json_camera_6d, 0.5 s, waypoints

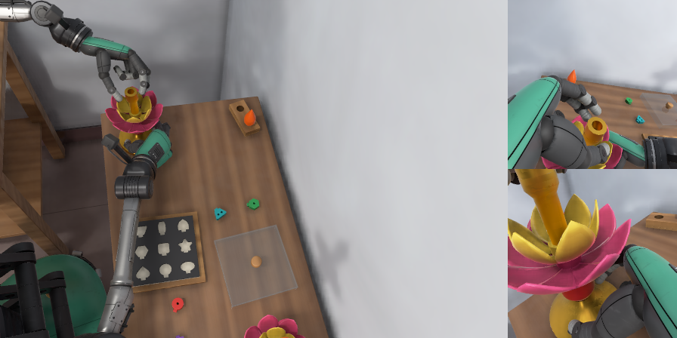R -280 -85 1046, -53 -25 81, 74 -61 30, 56, tips 19 10 124, 24 79 125, 8 83 124, -10 42 60, -21 41 54. L -271 -168 914, 28 94 20, -91 33 -24, 36, tips 15 -21 125, 24 -72 126, 7 -72 125, -10 -40 66, -21 -39 59. Base. Camera 1741, 13 -47 -87
{"right": {"position": [-0.280, -0.085, 1.046], "rotation": [-0.414, -0.756, -0.506, 0.737, -0.605, 0.301], "gripper": 0.056, "thumb": [0.019, 0.010, 0.124], "index": [0.024, 0.079, 0.125], "middle": [0.008, 0.083, 0.124], "ring": [-0.010, 0.042, 0.060], "little": [-0.021, 0.041, 0.054]}, "left": {"position": [-0.271, -0.168, 0.914], "rotation": [0.295, 0.116, -0.949, -0.912, 0.329, -0.243], "gripper": 0.036, "thumb": [0.015, -0.021, 0.125], "index": [0.024, -0.072, 0.126], "middle": [0.007, -0.072, 0.125], "ring": [-0.010, -0.040, 0.066], "little": [-0.021, -0.039, 0.059]}, "base": [0.000, 0.000, 0.000]}

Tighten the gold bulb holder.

{"right": {"position": [-0.281, -0.080, 1.055], "rotation": [-0.412, -0.765, -0.495, 0.737, -0.599, 0.313], "gripper": 0.054, "thumb": [0.015, 0.012, 0.124], "index": [0.024, 0.080, 0.125], "middle": [0.006, 0.082, 0.125], "ring": [-0.010, 0.041, 0.063], "little": [-0.021, 0.040, 0.057]}, "left": {"position": [-0.270, -0.168, 0.916], "rotation": [0.371, 0.023, -0.928, -0.857, 0.394, -0.333], "gripper": 0.036, "thumb": [0.015, -0.021, 0.125], "index": [0.024, -0.072, 0.126], "middle": [0.007, -0.072, 0.125], "ring": [-0.010, -0.041, 0.065], "little": [-0.021, -0.039, 0.059]}, "base": [0.000, 0.000, 0.000]}
